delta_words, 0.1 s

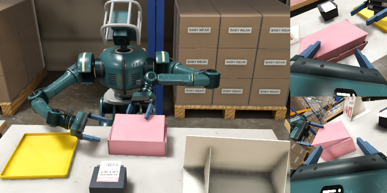R -199 729 1124, 97 22 -10, -15 22 -96, 110. L -46 720 1217, -32 56 -76, -77 32 56, 110. Base. Camera 827, -1 45 89, 100 1 0

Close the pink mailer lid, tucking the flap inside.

R left 5 up 19 away 5 tipaway 2 cw 7 tipleft 4 L down 19 away 5 cw 1 B500500500
